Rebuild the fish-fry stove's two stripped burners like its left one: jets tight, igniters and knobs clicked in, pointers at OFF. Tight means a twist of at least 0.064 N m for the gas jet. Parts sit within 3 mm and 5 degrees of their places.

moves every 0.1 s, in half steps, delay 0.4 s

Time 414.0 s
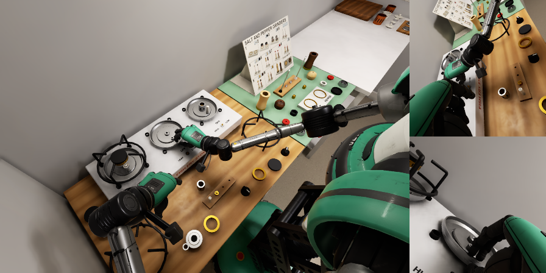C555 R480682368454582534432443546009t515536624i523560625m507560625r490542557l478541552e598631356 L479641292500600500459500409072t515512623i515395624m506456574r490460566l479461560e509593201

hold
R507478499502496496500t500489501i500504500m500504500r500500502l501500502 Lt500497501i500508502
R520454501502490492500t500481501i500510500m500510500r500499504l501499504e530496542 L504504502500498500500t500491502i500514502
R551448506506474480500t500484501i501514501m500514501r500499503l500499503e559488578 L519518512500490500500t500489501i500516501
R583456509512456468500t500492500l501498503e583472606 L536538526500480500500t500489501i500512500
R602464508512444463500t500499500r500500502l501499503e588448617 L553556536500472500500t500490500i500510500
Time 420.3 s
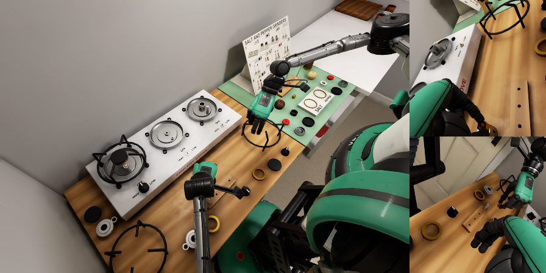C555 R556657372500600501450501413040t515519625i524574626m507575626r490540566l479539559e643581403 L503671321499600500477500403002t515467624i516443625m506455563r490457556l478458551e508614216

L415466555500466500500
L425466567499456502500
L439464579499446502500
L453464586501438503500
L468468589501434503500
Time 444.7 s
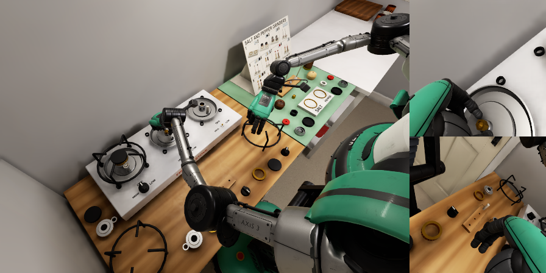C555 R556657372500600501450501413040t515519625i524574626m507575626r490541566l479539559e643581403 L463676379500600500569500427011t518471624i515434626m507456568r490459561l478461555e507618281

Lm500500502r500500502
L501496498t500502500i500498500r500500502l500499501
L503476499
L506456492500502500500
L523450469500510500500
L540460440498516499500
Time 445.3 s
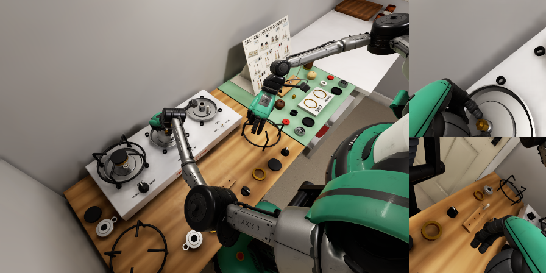C555 R556657372500600501450501413040t515519625i524574626m507575626r490541566l479539559e643581403 L463676379500600500569500428011t515472624i515435626m506457574r490459565l479461559e507618281

L551482423498520499500
L558504418501522498500
L559516416501524498500e494506398
L559518416499524497500
L561520417499524497500
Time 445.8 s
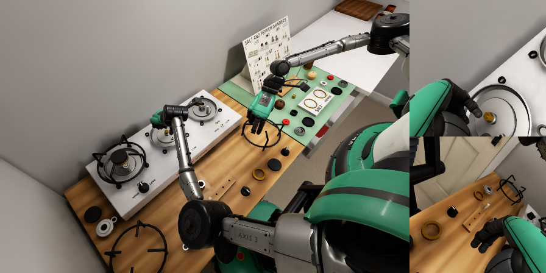C555 R556657372500600501450500413040t515519625i524574626m507575626r490541566l479539559e643581403 L467667372500600500564500423013t515473624i516433626m506457575r490459566l478461559e504620270

L561520417498524499500
L559520416498524499500
L559520416499522497500
L559520416499522497500
L559520416499524497500
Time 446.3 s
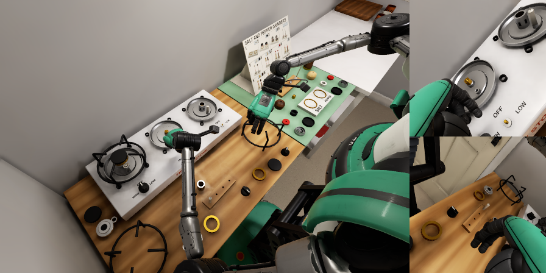C555 R556657372500600501450501413040t515519625i524574626m507575626r490540566l479539559e643581403 L483670350500600501547501412014t515473624i516433626m506457575r490459566l478461559e503621243

L559520416499524497500
L556520418498522499500
L547516432500518500500
L536512451501514498500
L520506474499508497500
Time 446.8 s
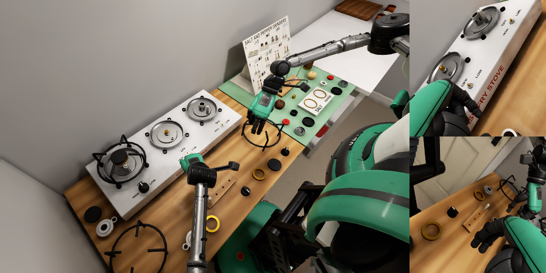C555 R556657372500600501450501413040t515519625i524574626m507575626r490541566l479539559e643581403 L501675325500600500525500403014t515473624i516433626m506457575r490459566l478461559e505609216

hold
L501500498
hold
L500502500
L500516500
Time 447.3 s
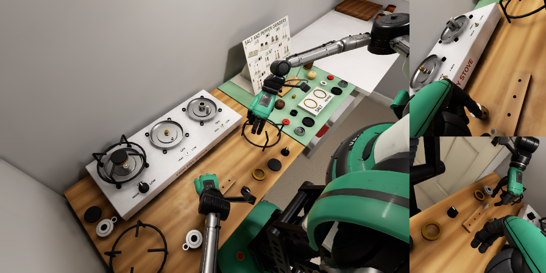C555 R556657371500600501450501413040t515519625i524574626m507575626r490540566l479539559e643581403 L510678311500600500512500401014t515473624i516433626m506457575r490459566l478461559e505600208

L498532499
L498540499
L500540500
L500534500
L500524500
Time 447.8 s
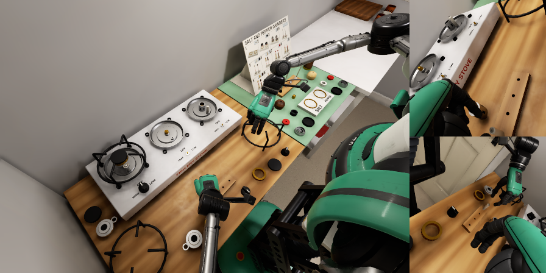C555 R556657372500600501450501413040t515519625i524574626m507575626r490541566l479539559e643581403 L510681311500600500512500401014t515473624i516433626m506457575r490459566l478461559e506602209

L501512498
hold
hold
hold
hold
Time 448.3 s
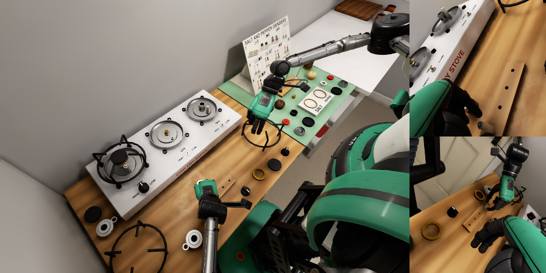C555 R556657372500600501450501413040t515519625i524574626m507575626r490541566l479539559e643581403 L510689311501600500512500401014t515473624i516433626m506457575r490459566l478461559e507606210

hold
L499498502
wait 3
Lt500495500i500506500
hold
Lt500495500i500506500
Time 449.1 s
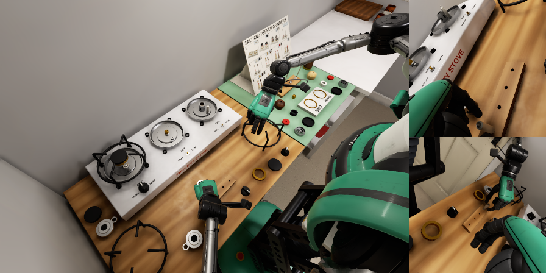C555 R556657372500600501450501413040t515519625i524574626m507575626r490541566l479539559e643581403 L510690311500600500512500401014t515473624i516433626m506457575r490459566l478461559e507606210

Lt500496500i500506500
L498500499t500496500i501506500
Lt500496500i501506500
Lt500498500i501505500
Lt501489496i502513495m500500498r500500499l501500499
Lt502477491i504523489m500500497r500500497l501500497
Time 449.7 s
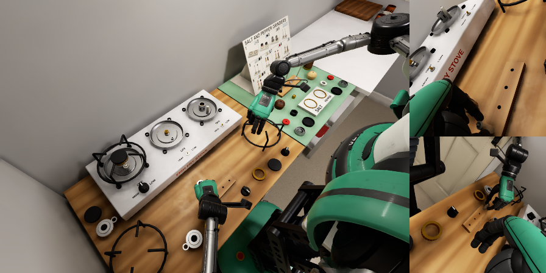C555 R556657372500600501450501413040t515519625i524574626m507575626r490540566l479539559e643581403 L510690311500600500512500401004t515467624i516440626m506457575r490459566l478461559e507606210

Lt504468484i506531482m500500497
Lt504468485i506529484m500500497r500500497
Li506530484m500500497r500500497l500500498
Lt503476490i505524489m500500497l501500498
Lt502484495i503516494m500500497r500500497l501499498
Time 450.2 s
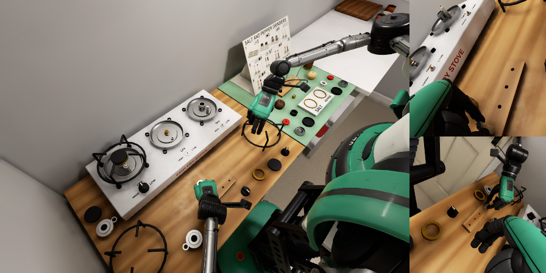C555 R556657372500600501450501413040t515519625i524574626m507575626r490540566l479539559e643581403 L509690311500600500512500401000t515465624i516445625m506457572r490459564l479461557e507606210

Lt502486495i502514494m500500497r500499497l500499498
Li503515494m500500497l500500498
L500486500m500500497r500499497l500500498
L498460504
L488440519m500500497r500499498l500499498
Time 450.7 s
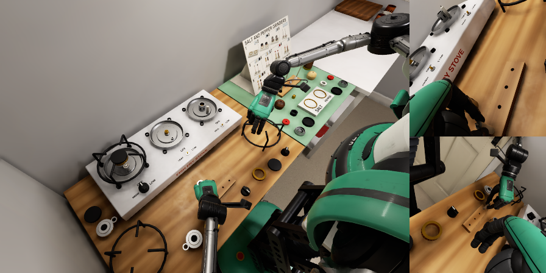C555 R556657372500600501450501413040t515519625i524574626m507575626r490541566l479539559e643581403 L509690311500600500512500401000t515465624i516444626m506456568r490459560l479460554e507606210

L471434543
L456440567500502500500
L446456582t503486496m500499499r499499499l500499500
L442468587e480540573
L441474589t504484495i502517493e481536580
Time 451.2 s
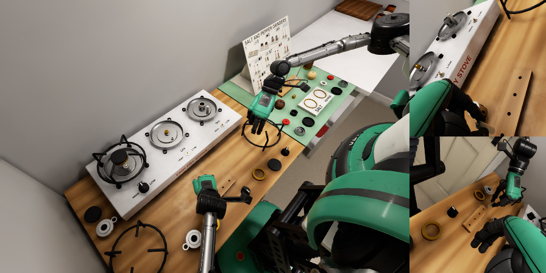C555 R556657371500600501450501413040t515519625i524574626m507575626r490540566l479539559e643581403 L506679316500600500512500401000t515465624i517444626m506456564r490458557l478459551e504603211

L441476589t504481493i502520492e483530586
L442476590502502501500t504478491i503523489
L442476590t504475489i502526487
L441476589t506472488i500528485
L440478590t508469486i504530483
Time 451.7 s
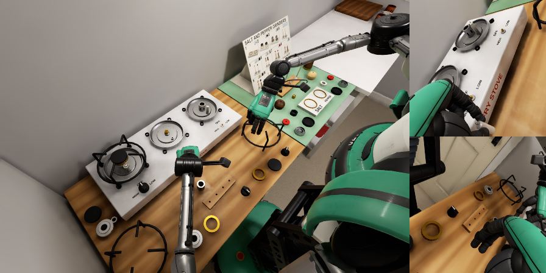C555 R556657372500600501450501413040t515519625i524574626m507575626r490540566l479539559e643581403 L491670339501600500511499401000t515465624i519444626m506455563r489457556l478458551e499613231

L440482590
L446494578499500502500t509469485
L458510559i506529484
L474518536502500501500
hold
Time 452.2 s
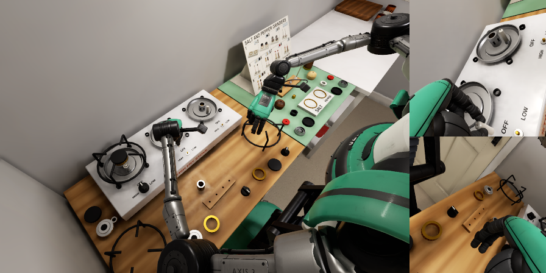C555 R556657372500600501450501413040t515519625i524574626m507575626r490541566l479539559e643581403 L475664364502600500510500400000t513465624i517445625m506455563r489457556l478458551e497615259

hold
Lt504472488i506527487
Lt502480493i504520492l500500499
Lt500486496i502514495m500499499
Li503515494m500499500
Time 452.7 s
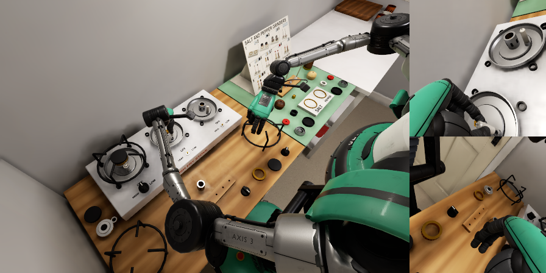C555 R556657372500600501450501413040t515519625i524574626m507575626r490541566l479539559e643581403 L469666373502600500509500400000t518464624i516445625m506455563r489457556l478458551e499613271

L500502500
Lt500486495
L500500500
hold
hold
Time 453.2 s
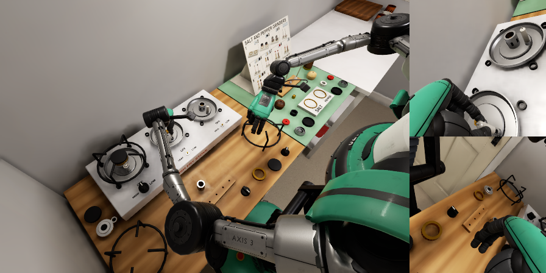C555 R556657372500600501450501413040t515519625i524574626m507575626r490541566l479539559e643581403 L469666373501600500509500400001t518465625i517444626m506454562r489457556l478458550e499613270

L500500500502500505500
L500504500504500509500
L500514500
L500524500
L502524501
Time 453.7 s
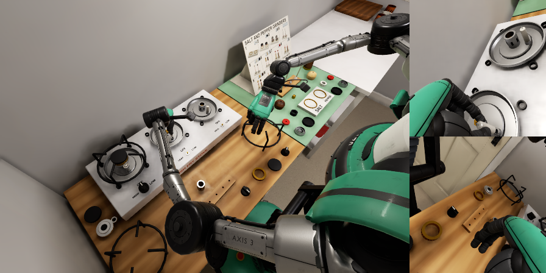C555 R556657372500600501450501413040t515519625i524574626m507575626r490541566l479539559e643581403 L469666373500600500509500400001t518465624i517444626m506454562r489457556l478458550e499613270

L502522501
L500522500
L499526497t500482493i502517493l501500501
L499526497t501479492i503520491
Lt501475490i504522490
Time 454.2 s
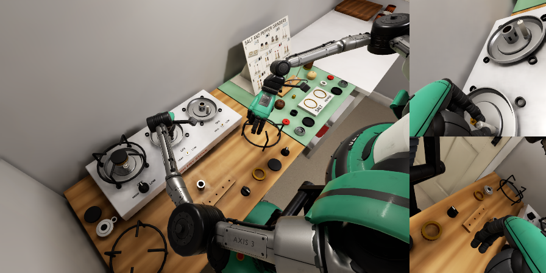C555 R556657372500600501450501413040t515519625i524574626m507575626r490541566l479539559e643581403 L469671373497600502509502400001t518465624i517445626m506454562r489457556l478458550e500615270

L498516499t501473489i505526487
L499506497t502470487i506529485
L498498499t502469486i506530484
L498492499
L498490499
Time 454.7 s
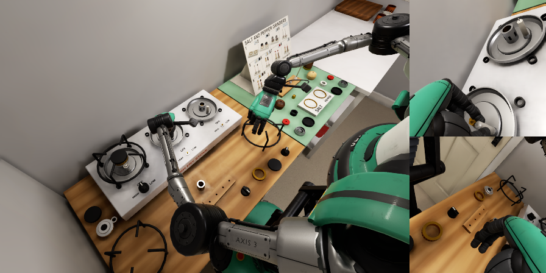C555 R557657371500600501450501413040t515519625i524574626m507575626r490541566l479539559e643581403 L469671373497600503509503400001t517465624i516445625m506454562r489457556l478458551e500615270

L498492499
hold
L498492499
Lt501476490i504524488
L498494499t500492498i501509497
